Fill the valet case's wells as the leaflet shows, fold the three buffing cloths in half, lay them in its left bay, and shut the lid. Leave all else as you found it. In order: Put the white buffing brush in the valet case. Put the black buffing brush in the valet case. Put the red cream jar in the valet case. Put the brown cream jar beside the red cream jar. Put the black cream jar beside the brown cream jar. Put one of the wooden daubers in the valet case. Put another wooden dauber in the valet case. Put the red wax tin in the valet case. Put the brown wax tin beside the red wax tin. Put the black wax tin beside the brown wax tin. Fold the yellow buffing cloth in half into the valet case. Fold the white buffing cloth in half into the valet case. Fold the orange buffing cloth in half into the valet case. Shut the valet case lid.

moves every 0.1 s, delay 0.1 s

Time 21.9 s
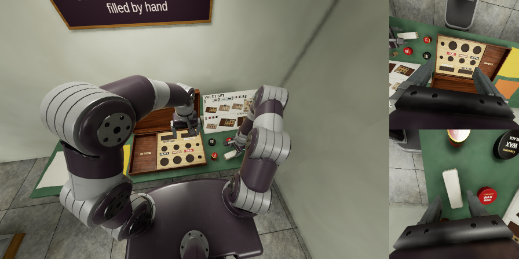C555 R566699346500600500462500592059e562573333 L491628335500600499401500486094e463535283 E492555

R499507499
R499511499
R499515499
R499516500
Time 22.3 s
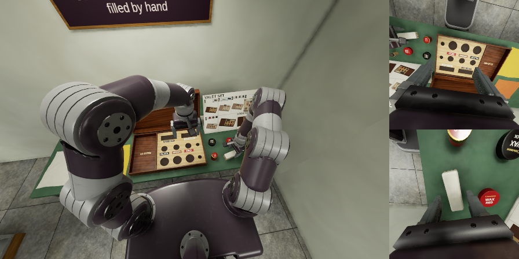C555 R565703346500600500462500592059e562575334 L491628335500600499401500486094e463535283 E492555

R499516499
R499512499501499499500e499514500 Le501500500
R499509499e500510498
Re499505498
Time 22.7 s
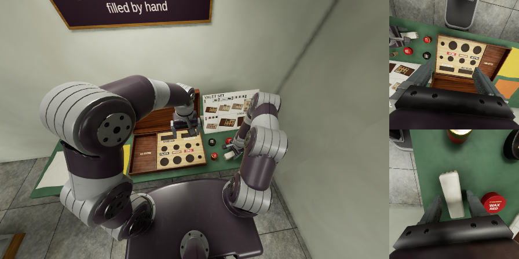C555 R565709346500600500461500592059e562582336 L491628335500600499401500486094e462535283 E492555

hold
R500499499500500500493
hold
R499499499500500500493
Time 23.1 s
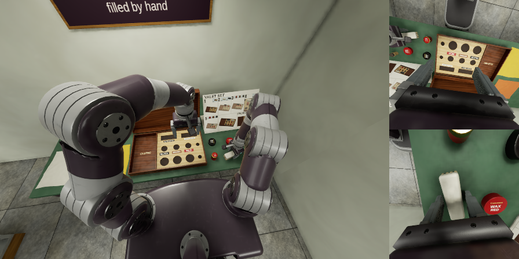C555 R565710346500600500461500592052e562583336 L491628335500600499401500486094e462535283 E492555

hold
R499498499500500500493
hold
R500499499500500500493
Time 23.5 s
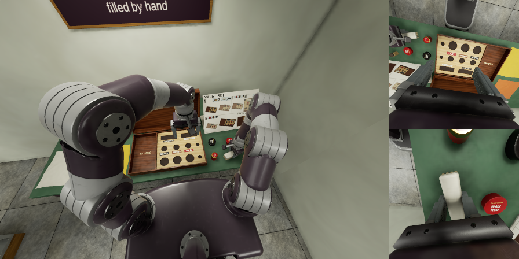C555 R565710346500600500461500592038e562583336 L491628335500600499401500486094e462535283 E492555

hold
R499499499500500500493
hold
hold
R499493499e498496494 L495500497e500500500
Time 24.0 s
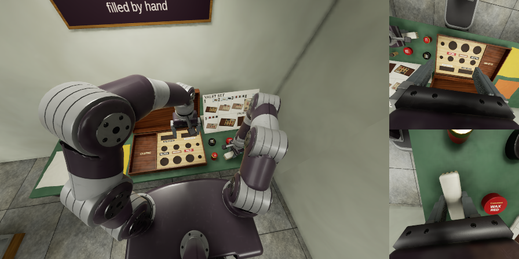C555 R565710346500600500461500592037e562583336 L491628335500600499401500486094e462535283 E492555

R499486499 L490500494500501500500
R499478499 L484501491500502500500
R499472498 L479501489500503500500
R497467500 L473502488500503500500
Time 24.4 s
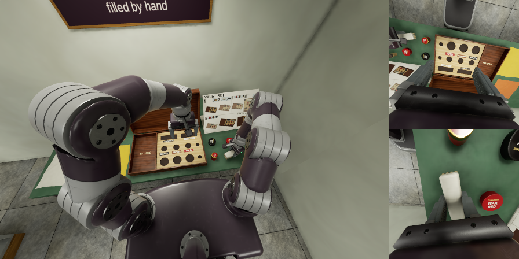C555 R565705346500600500461500592037e561578333 L487628333500600499401499488094e461534281 E492555

R493465502 L469503486501503500500
R486470506500501500500 L468503485501504500500
R478479510500503500500 L467503484500504500500
R469489514500504500500 L467503485500504501500
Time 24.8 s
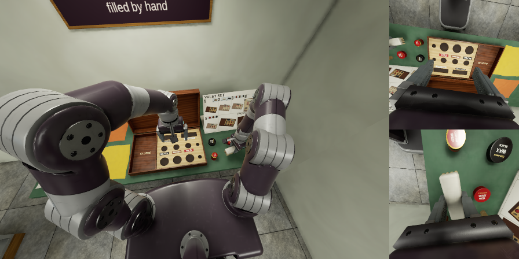C555 R563691347500600500461500592037e557566328 L476630328500600500400500493094e455532275 E492555

R463495517500504500500 L467503485500504501500
R461498518500503501500 L468503485500504501500
R460499519500503501500 L468503484500504501500
R459499518500504501500 L468503484500504501500
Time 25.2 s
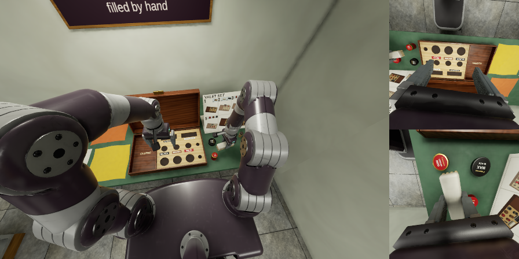C555 R549689354501600500466500594037e547565330 L462631322500600500400500499094e451531268 E492555

R459499518501504501500 L467503484500504501500
R460500519501504501500 L467503485500504501500
R460500519501504501500 L467503485500504501500
R460500519500504501500 L468503485499504501500
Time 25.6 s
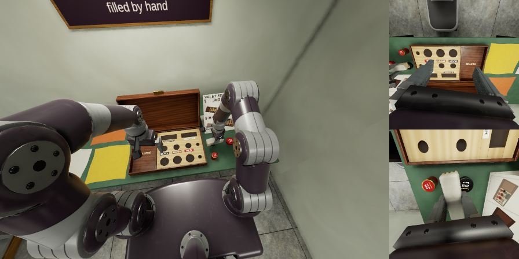C555 R532689362501600500472500596037e535568333 L449633316500600500400500505094e449531263 E492555

R460499519500504501500 L468503484499503501500
R460499518500504501500 L468503484500503501500
R460499518501504500500 L468503484500504501500
R460500519501504500500 L467503485500504501500
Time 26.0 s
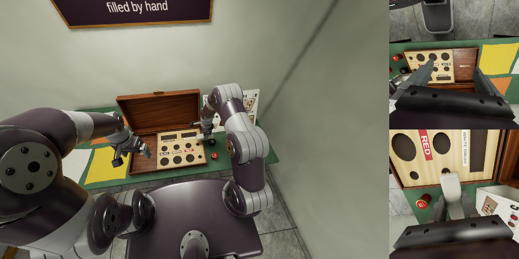C555 R516689370501600499478501597037e525572334 L436634310501600500400501510094e448531260 E492555

R460500519501504501500 L467503485500504501500
R461500519500504501500 L468503484500504501500
R463500518500503501500 L469503484499504501500
R471504514501502501500 L472503486499503502500e491499507
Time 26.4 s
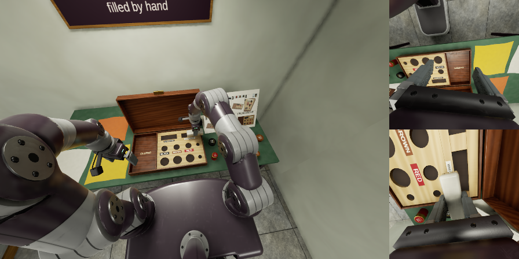C555 R499689379501600500484501599037e516579336 L422636304501600501401501516094e447531260 E492555

R481509509501502501500 L477502489499503502500e492499506
R491513504 L483501491e493500504
R498513501 L488500494500502501500e495501502
R501507499 L494499496e497500501
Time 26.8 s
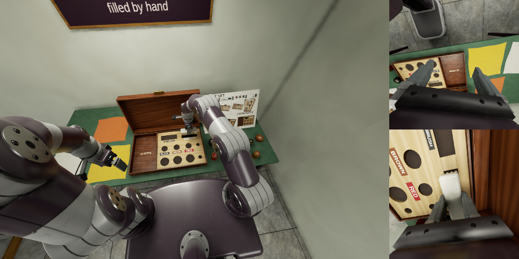C555 R490693383501600500486500599037e511587338 L413638300501600500402501520094e445531262 E492555

R502502499 Le498500501
hold
hold
hold
